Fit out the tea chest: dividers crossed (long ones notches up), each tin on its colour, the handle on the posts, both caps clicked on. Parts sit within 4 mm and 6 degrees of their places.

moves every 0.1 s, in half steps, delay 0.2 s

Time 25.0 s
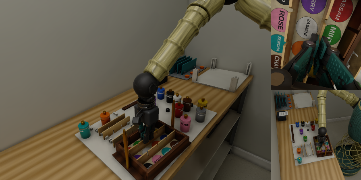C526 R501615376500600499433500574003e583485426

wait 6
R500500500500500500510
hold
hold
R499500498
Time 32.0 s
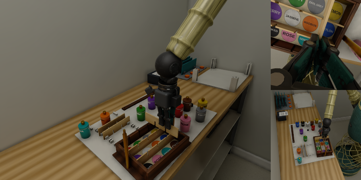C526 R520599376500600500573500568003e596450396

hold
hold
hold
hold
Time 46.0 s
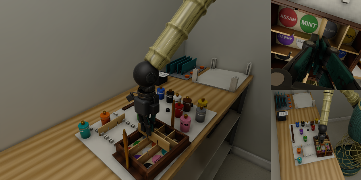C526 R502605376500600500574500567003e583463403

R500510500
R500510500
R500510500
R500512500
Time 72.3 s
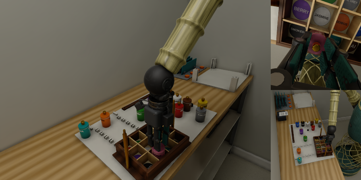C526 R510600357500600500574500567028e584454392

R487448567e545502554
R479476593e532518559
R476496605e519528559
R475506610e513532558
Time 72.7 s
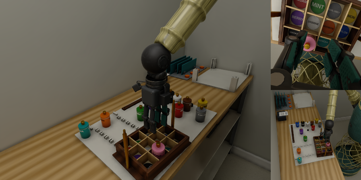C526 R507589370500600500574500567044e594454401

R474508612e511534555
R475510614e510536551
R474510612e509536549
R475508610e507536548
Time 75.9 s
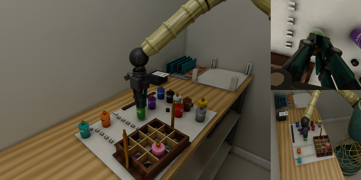C526 R495600423499600500574500567011e595474426

R494464408499500498500
R491480395
R490484388e474474451
R492484387e473476450
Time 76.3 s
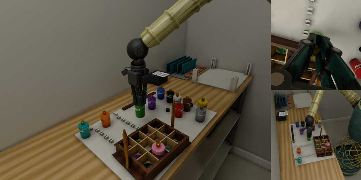C526 R494591408500600500574500567011e595468420

R491484389e475476449
R492488407e477480455
R494496428e481488467
R496510460e484498482
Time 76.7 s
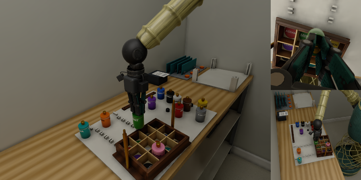C526 R492588385500600501574500567011e589462409

R498520481e485506494
R501516494
hold
hold
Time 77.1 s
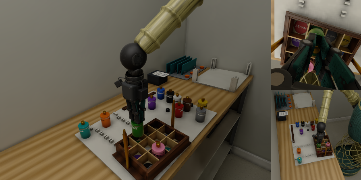C526 R492591377500600500574500567011e585461404

hold
hold
hold
R500500500
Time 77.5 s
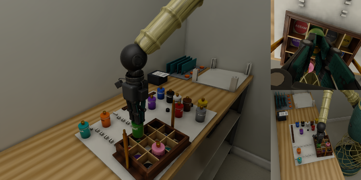C526 R492591377500600500574500567011e585461404

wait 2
R501506502
R501514502
R500526500
R500536500
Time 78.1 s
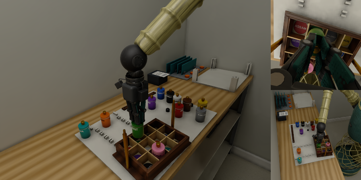C526 R492592377500600500574500567011e584462404

R500544500
R500546500e477520503
R500538500e480518503
R500528500e486512501
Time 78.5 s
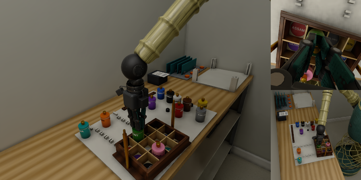C526 R492600377500600500574500567011e581464404

R500514500e494506499
Re499502498
hold
hold
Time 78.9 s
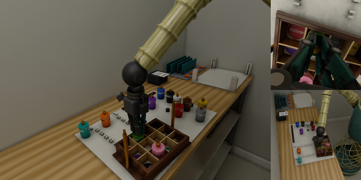C526 R492605377500600500574500567011e578467404

R500502500500500500517
hold
hold
hold
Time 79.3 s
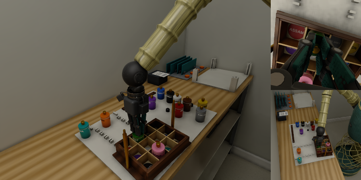C526 R492605377500600500574500567021e578467404

R500490500
R500474500
R494456505
R484440515e523488510
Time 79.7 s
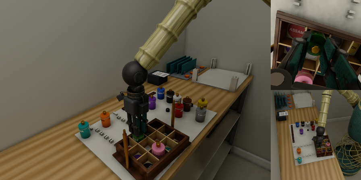C526 R492604377500600500574500567028e578467404

R468446530500500500516e514502517
R449470545e493520521
R436494558e475538523
R425506567e465548523
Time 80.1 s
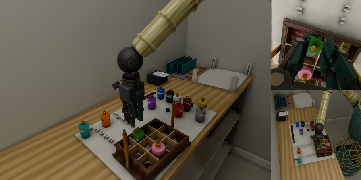C526 R485593383500600500574500567042e581466407

R422508572e461556521
R420510573e458558518
R421510571e456560515
R421510571e455562510
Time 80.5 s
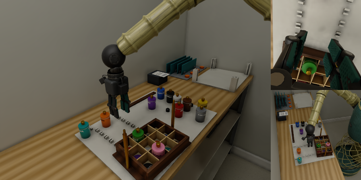C526 R469594398500600500574500567044e573478412

R427510566e457560506
R439508556e463550501
R459512538e473538501
R476520519e483528501
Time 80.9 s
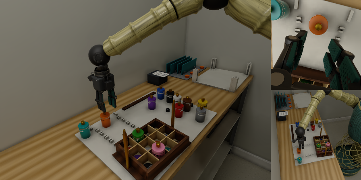C526 R454596412501600499574500567044e564491414

R489520506
hold
R500500500
hold
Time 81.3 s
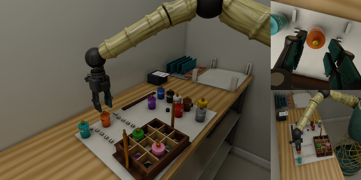C526 R450600415500600500574500567044e562495414

hold
R500514500
R503528500
R503536500
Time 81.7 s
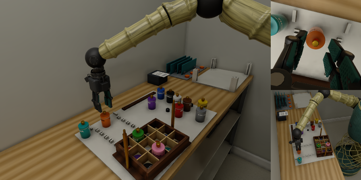C526 R451600415500600500574500567044e561495414

R502536499500500500485
R500524497
R499510498
hold
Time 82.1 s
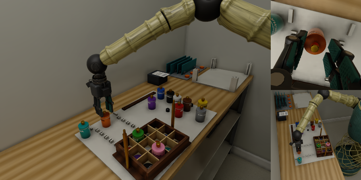C526 R451607415500600500574500567038e560498414

hold
R500498500500500500471
hold
hold
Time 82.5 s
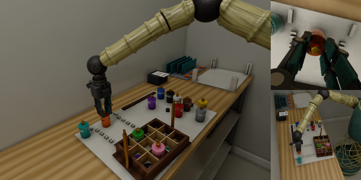C526 R451608415500600500574500567018e560498414

hold
R500498500
R503484500
R509468498e512482503
R525460493e526466507
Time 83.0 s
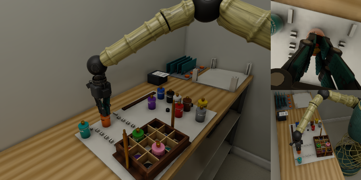C526 R451607415500600500574500567011e560498414

R546462487e537454509
R571464480e554440511
R589468473e566432512
R596468470e570430508
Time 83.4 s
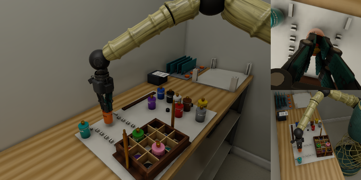C526 R456601414499600500574500567011e565491415

R598470466e569434504
R595470458e567436498
R591468451e565438492
R586468442e559442484
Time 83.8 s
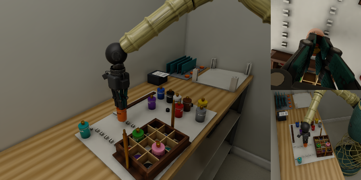C526 R476594408499600500574501567011e580476417

R580468434e554446478
R574468426e547448473
R567470424e540452471
R561476429e533458471
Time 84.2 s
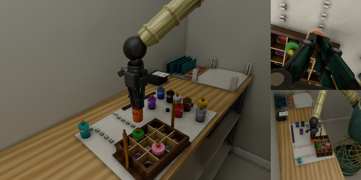C526 R494587396499600500574501567011e593463413

R550486437e524468473
R538512452e505484481
R528536465e487498487
R514544482e479508493
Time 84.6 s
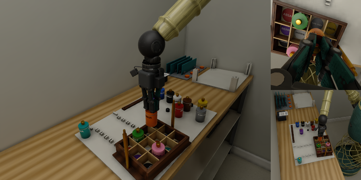C526 R508582380499600501574500567011e601452405

R503538495e479512499
R502520499e486508501
R502506499e494502499
Re499500498
